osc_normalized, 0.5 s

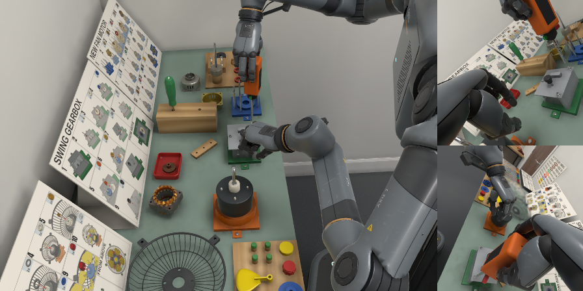R 476 -158 258, -2 0 -100, 7 100 0, 36, tips 17 20 123, 26 72 124, 6 72 125, -14 43 56. L 430 34 150, 30 -12 -95, -88 34 -32, 9, tips 17 -29 124, 25 -64 125, 6 -44 75, -13 -40 67. Base. Camera 275 794 933, 22 -68 -70, -96 -26 -6

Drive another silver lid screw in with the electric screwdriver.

[-0.001, -0.010, -0.057, 0.000, 0.000, 0.000, 0.57, 0.000, 0.000, 0.000, 0.000, 0.000, 0.000, 0.000, 0.000, 0.000, 0.000, 0.000, 0.000, 0.000, 0.000, 0.000, 0.000, 0.000, 0.000, 0.82, 0.000, 0.000, 0.000, 0.000, 0.000, 0.000, 0.000, 0.000, 0.000, 0.000, 0.000, 0.000, 0.000, 0.000, 0.000]
